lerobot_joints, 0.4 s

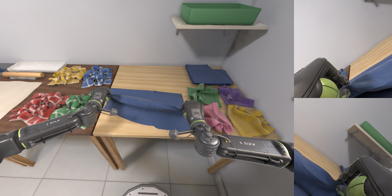R joints 55 55 -89 134 -23 -80 93, 477 -169 865, 67 -1 -74, 74 0 67, 0, tips 17 39 124, 22 53 126, 4 52 125, -12 47 122, -28 49 109. L joints 48 57 -72 111 -18 -51 92, 582 241 841, 65 -1 -76, -76 0 -65, 1, tips 15 -36 125, 22 -52 126, 3 -51 126, -13 -47 122, -27 -49 109. Torso joints 336. Base. Head 2 45. Camera 103 3 1308, 71 3 -71, 4 -100 0
{"right_j1.pos": 54.9, "right_j2.pos": 54.7, "right_j3.pos": -88.6, "right_j4.pos": 133.8, "right_j5.pos": -23.2, "right_j6.pos": -79.8, "right_j7.pos": 93.3, "right_grip.pos": 0, "right_thumb_x.pos": 16.6, "right_thumb_y.pos": 39.5, "right_thumb_z.pos": 123.9, "right_index_x.pos": 21.6, "right_index_y.pos": 53.3, "right_index_z.pos": 126.3, "right_middle_x.pos": 4.4, "right_middle_y.pos": 51.5, "right_middle_z.pos": 125.2, "right_ring_x.pos": -12.4, "right_ring_y.pos": 47.3, "right_ring_z.pos": 122.0, "right_little_x.pos": -28.0, "right_little_y.pos": 49.0, "right_little_z.pos": 108.7, "left_j1.pos": 48.5, "left_j2.pos": 57.3, "left_j3.pos": -72.1, "left_j4.pos": 111.0, "left_j5.pos": -18.1, "left_j6.pos": -50.7, "left_j7.pos": 91.8, "left_grip.pos": 1, "left_thumb_x.pos": 14.8, "left_thumb_y.pos": -35.7, "left_thumb_z.pos": 125.0, "left_index_x.pos": 21.8, "left_index_y.pos": -51.8, "left_index_z.pos": 126.1, "left_middle_x.pos": 3.0, "left_middle_y.pos": -50.9, "left_middle_z.pos": 126.3, "left_ring_x.pos": -12.7, "left_ring_y.pos": -47.3, "left_ring_z.pos": 121.6, "left_little_x.pos": -27.2, "left_little_y.pos": -48.8, "left_little_z.pos": 109.0, "t1.pos": 336.4, "forward.pos": 0.0, "left.pos": 0.0, "turn_left.pos": 0.0, "pan.pos": 2.1, "tilt.pos": 44.9}

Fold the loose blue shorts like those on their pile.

{"right_j1.pos": 62.0, "right_j2.pos": 54.6, "right_j3.pos": -82.6, "right_j4.pos": 133.7, "right_j5.pos": -8.3, "right_j6.pos": -78.6, "right_j7.pos": 87.1, "right_grip.pos": 0, "right_thumb_x.pos": 18.8, "right_thumb_y.pos": 68.1, "right_thumb_z.pos": 110.0, "right_index_x.pos": 19.2, "right_index_y.pos": 34.0, "right_index_z.pos": 117.7, "right_middle_x.pos": 4.9, "right_middle_y.pos": 43.2, "right_middle_z.pos": 120.8, "right_ring_x.pos": -12.4, "right_ring_y.pos": 48.1, "right_ring_z.pos": 122.0, "right_little_x.pos": -27.8, "right_little_y.pos": 49.4, "right_little_z.pos": 108.7, "left_j1.pos": 54.0, "left_j2.pos": 56.5, "left_j3.pos": -72.2, "left_j4.pos": 109.1, "left_j5.pos": -7.2, "left_j6.pos": -49.9, "left_j7.pos": 85.2, "left_grip.pos": 0, "left_thumb_x.pos": 18.8, "left_thumb_y.pos": -68.4, "left_thumb_z.pos": 110.3, "left_index_x.pos": 19.1, "left_index_y.pos": -32.0, "left_index_z.pos": 117.8, "left_middle_x.pos": 4.9, "left_middle_y.pos": -41.6, "left_middle_z.pos": 121.2, "left_ring_x.pos": -12.4, "left_ring_y.pos": -47.6, "left_ring_z.pos": 122.0, "left_little_x.pos": -27.6, "left_little_y.pos": -49.2, "left_little_z.pos": 109.0, "t1.pos": 336.4, "forward.pos": -0.2, "left.pos": 0.0, "turn_left.pos": 0.0, "pan.pos": 2.0, "tilt.pos": 44.9}
